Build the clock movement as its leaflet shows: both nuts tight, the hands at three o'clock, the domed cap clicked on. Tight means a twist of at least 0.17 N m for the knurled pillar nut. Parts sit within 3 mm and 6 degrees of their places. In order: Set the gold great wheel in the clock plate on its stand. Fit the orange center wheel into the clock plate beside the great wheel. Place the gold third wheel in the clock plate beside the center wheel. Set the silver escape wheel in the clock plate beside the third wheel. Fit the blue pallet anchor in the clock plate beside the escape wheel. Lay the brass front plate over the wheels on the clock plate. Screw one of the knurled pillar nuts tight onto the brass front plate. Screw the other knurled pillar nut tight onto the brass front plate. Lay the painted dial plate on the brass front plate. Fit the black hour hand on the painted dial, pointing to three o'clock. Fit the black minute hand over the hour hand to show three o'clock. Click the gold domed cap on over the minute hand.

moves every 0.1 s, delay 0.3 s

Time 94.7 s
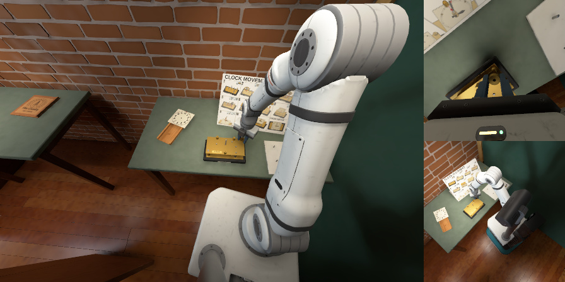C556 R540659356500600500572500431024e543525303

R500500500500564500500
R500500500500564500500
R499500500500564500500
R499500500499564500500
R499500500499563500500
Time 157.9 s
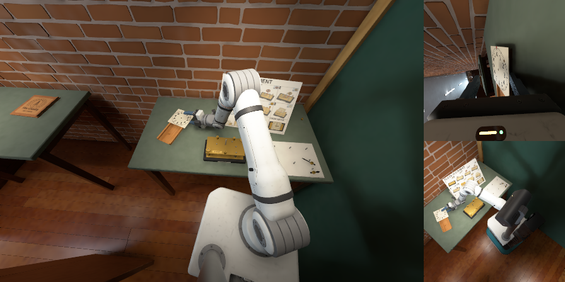C556 R459667406414529541526596487065e522567341

R500500500500500500460
R500500500500500500460
R500499500500500500460
R500499500500500500460
R500499500500500500460
hold
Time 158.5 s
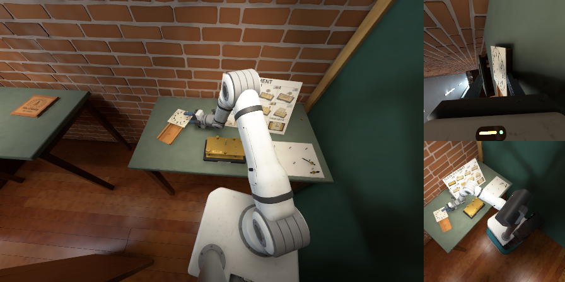C556 R459667406414529541526596487049e522567341

hold
hold
hold
hold
R501496500
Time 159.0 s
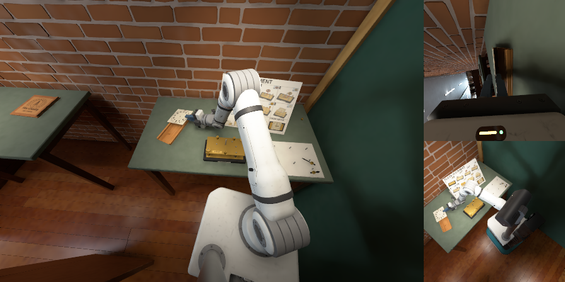C556 R459667406414529541526596487004e522567341

R501490500
R501481499
R503474498500500499500
R514470494500499495500
R527471488501499492500
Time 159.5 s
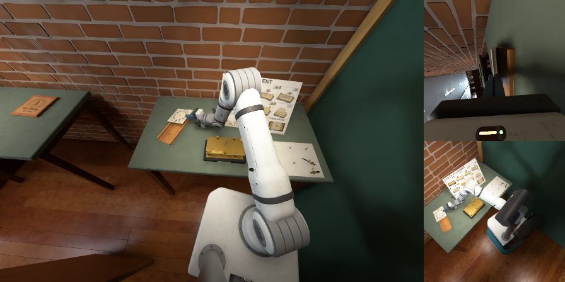C557 R459664406414529541526596487001e522566340

R541477480502497489500
R549483475502496488500
R553485472503495489500
R552485470504494491500
R551484468504492494500
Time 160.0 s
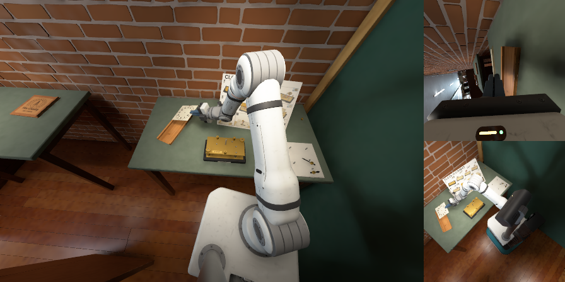C556 R472652400417539540538592490001e529551331

R550483467504492497500
R548483465504491501500
R545483462503491504500
R543484459501490508500
R542485456500489511500
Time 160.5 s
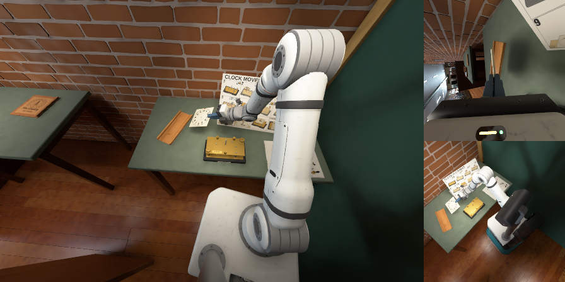C556 R498644384418546534549587501001e544537320

R540488453498489517500
R538492452495489521500
R535500457493491524500
R532508464493492524500
R523517476494495520500
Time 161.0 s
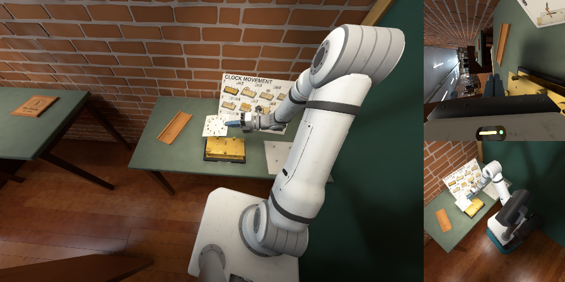C556 R519637363406530519532595508001e561534314

R514522487496497513500
R505521494498499506500
R502515498
R500507499
hold
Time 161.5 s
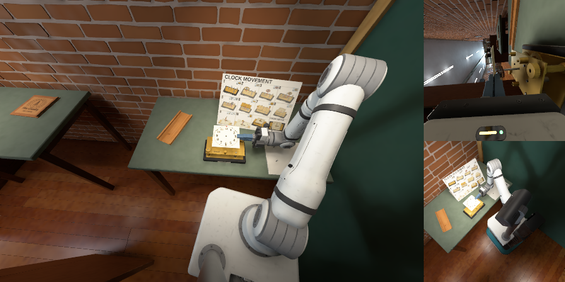C557 R531643350400501508501600500001e580551325

hold
R500500500
R500500500500500501500
hold
hold
hold
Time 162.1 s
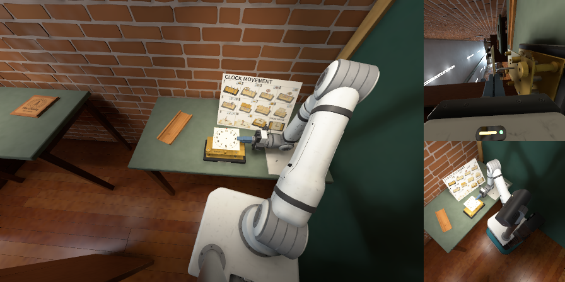C556 R531646349400500508500600500001e582555328

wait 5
R500501500
R500503500
R500505500
R500505500500499500500
R500505500
R500505500
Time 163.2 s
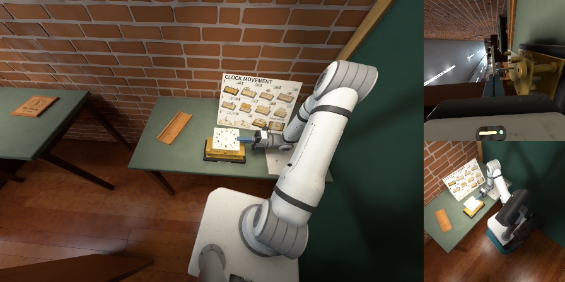C556 R531647349400500508500600500001e582556328

R500505499
R500505499
R500505500
R500505500
R500505500
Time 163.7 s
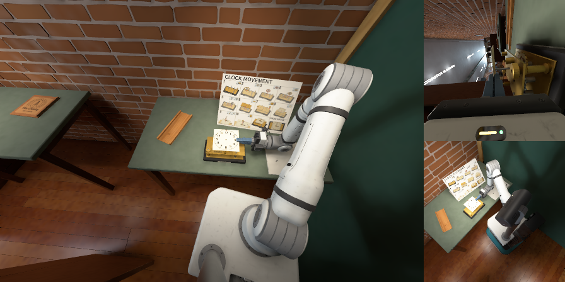C556 R531649349400500507500600500001e583558330

R500505500
R500505500
R500506500
R500506500
R500505500
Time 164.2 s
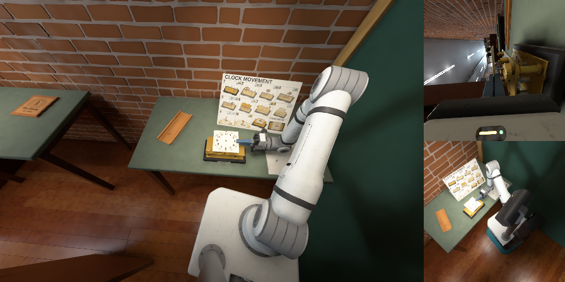C556 R531652349400500507500600500001e583561331

R500505500
R500505499
hold
R500501500
R500499500
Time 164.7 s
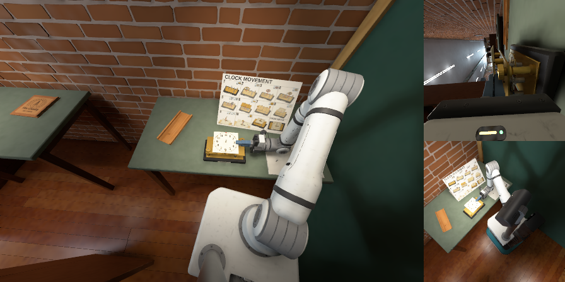C556 R531655350400500507500600500001e584563333

hold
hold
hold
hold
hold
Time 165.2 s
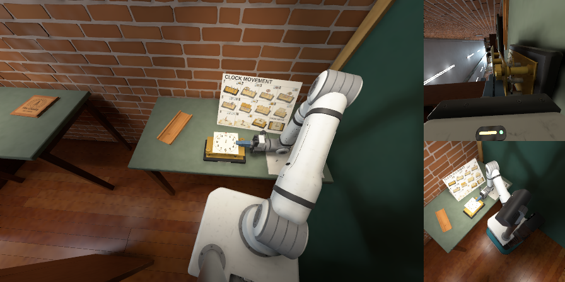C556 R531656350400500507500600500001e584564333

R500498500
R500497500500500500515
R500497500500500500511
hold
hold
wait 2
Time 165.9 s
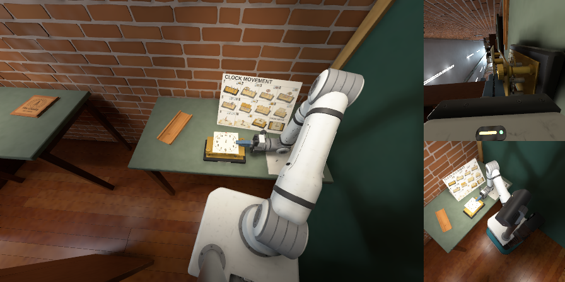C556 R531655350400500507500600500006e584563333

hold
R503500499
R507500499
R512499499
R514499499
R513498499
R509497499
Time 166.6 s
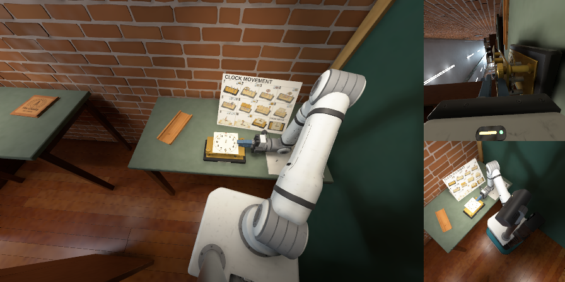C556 R533655349400500507500600500012e585563332

R506491499
R505485499501500500500
R507478498503500499500
R510475496505499497518
R513479491511497494500
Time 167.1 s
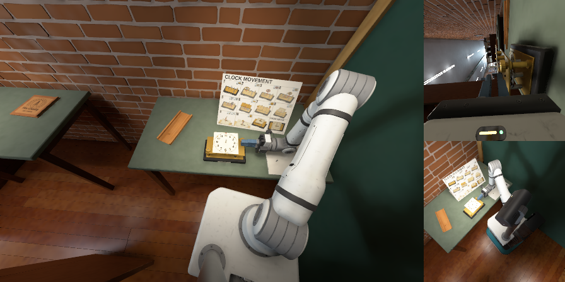C557 R538652349400500507500600500012e588562330

R515487487517496491500
R516500484524494488500
R516510482528492487500
R516517481530490486500
R517519481530488486500
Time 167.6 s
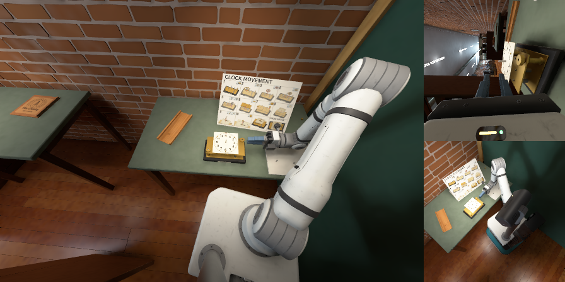C556 R544643345400509504509598519025e588551321

R518518481530487486500
R519518482529486487500
R520517483529485488500
R521516484529483488500
R522514485528482488500
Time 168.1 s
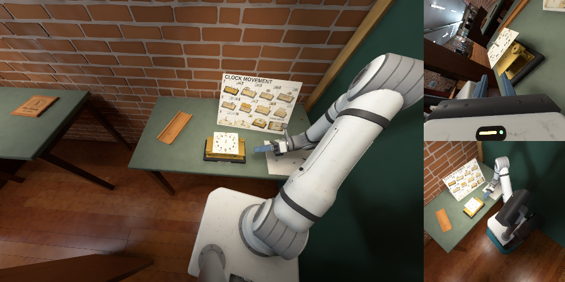C556 R553652336405532496521571567030e590546314

R523513486527481488500
R525512487527481488500
R527510488526480489500
R528508488525478489500
R529507489525477489500
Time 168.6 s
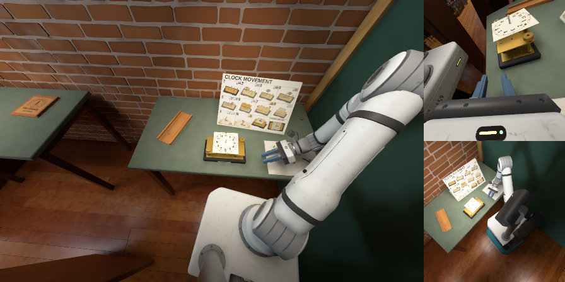C556 R564660328416554491506526596030e591542308

R529506490524476488500
R530505491523476488500
R532503493521475488500
R534502493520474489500
R535500494519473488500
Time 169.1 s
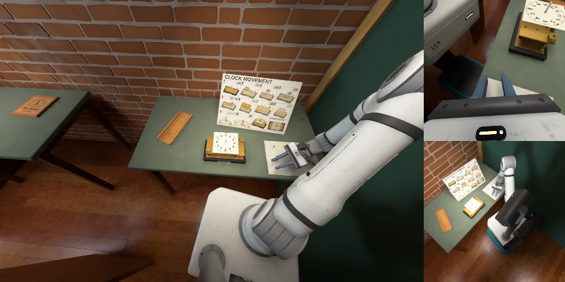C556 R579663323433573489469485594030e591537301

R535499495518472488500
R536498496517471487500
R538497496516471487500
R539495496515471487500
R539494497513470487500
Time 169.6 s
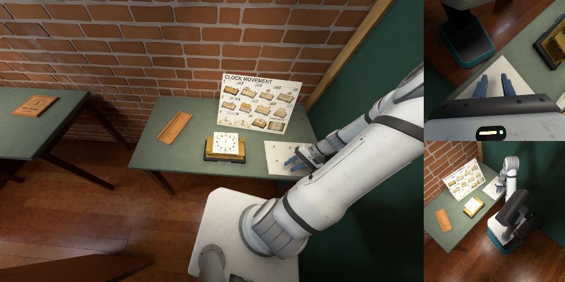C556 R596664320454588491427468560030e589532294

R539495497511470487500
R540495498510469486500
R539497498509470486500
R536501498507471487500
R530509498504476489500
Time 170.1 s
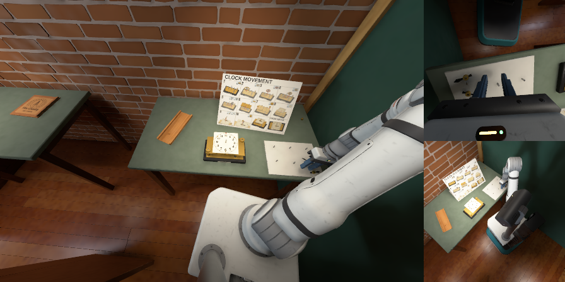C556 R616661318479598495402479507030e587528288

R523516499503481492500
R513518500501489495500
R506515500501495498500
R501508500500499499500
R500503499
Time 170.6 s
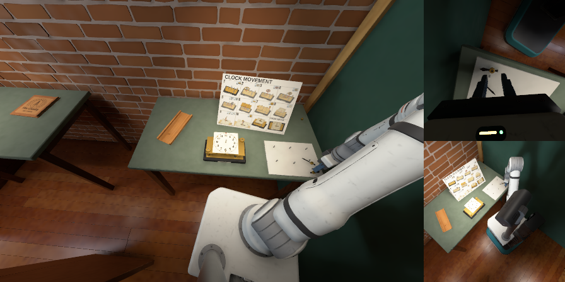C556 R631666317499600500407499464030e591530287

hold
hold
hold
R500500500500502500500
R500500500500505500500
R500500500500510500500
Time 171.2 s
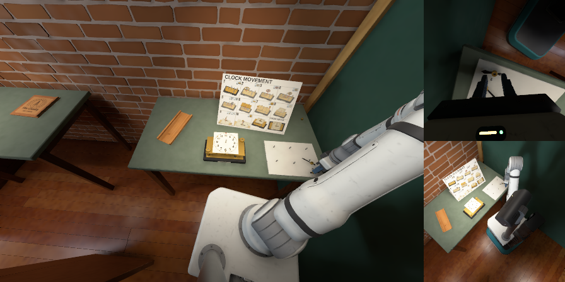C556 R632668317500600500407500463030e592531288

R500500500500514500500
R500501500500517500500
R500501500500519500500
R500501500500521500500
R499501500500521500500
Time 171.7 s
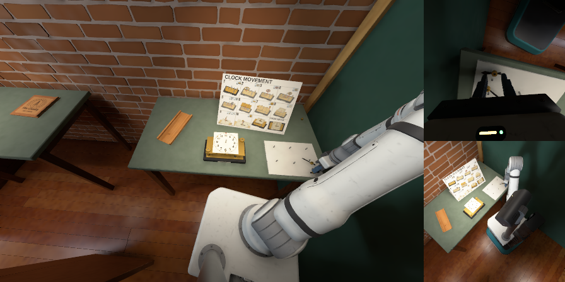C556 R632668317500600500402500480030e592531288

R499501500500521500500
R500501500499520500500
R500501500499520500500
R500501500500520500500
R500501500500521500500
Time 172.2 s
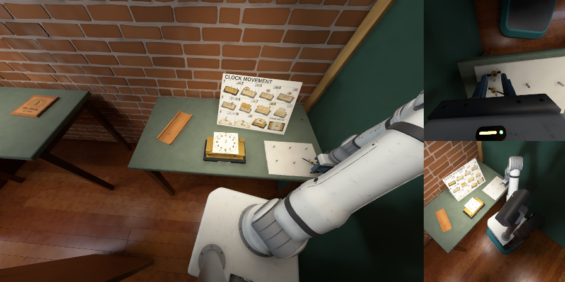C556 R632669317500600500401500517030e593531288

R500501500500520500500
R500501501500519500500
R500501500500518500500
R500504500500514500500
R500507500500509500500
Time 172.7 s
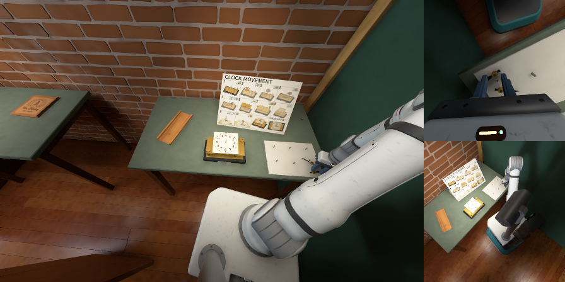C556 R632670317500600500413499550030e593532289

R500510500
R500511500
R500508500
hold
hold
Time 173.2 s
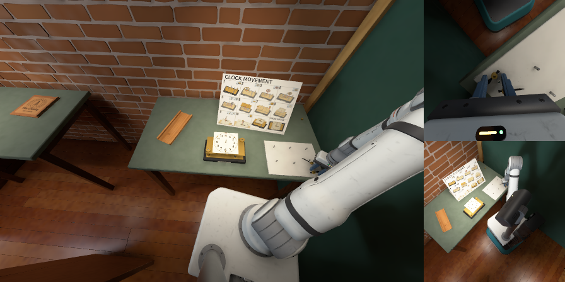C556 R632673317500600500421499562030e595533290

R499499500500500500470
hold
R500500500
hold
hold
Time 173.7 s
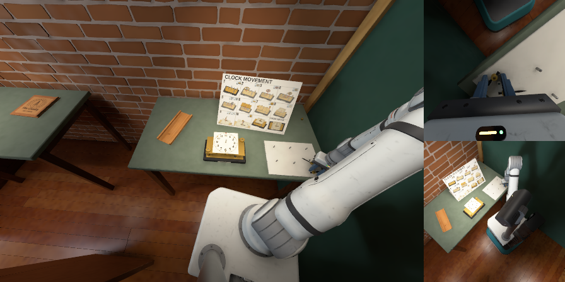C556 R631674318500600500421499562024e596534291

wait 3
R499495499
R499490499499500499500
R497484499499497499500
R495481501500493500500
R487479504500487500500
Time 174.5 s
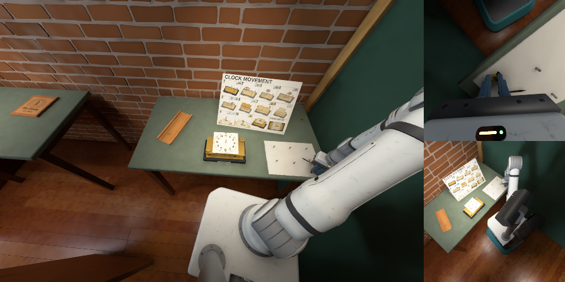C557 R631673317500600500421499562014e595534290

R479480506500482500500
R471482508500476500500
R467484509500471501500
R460485510500467501500
R454484512500465500500
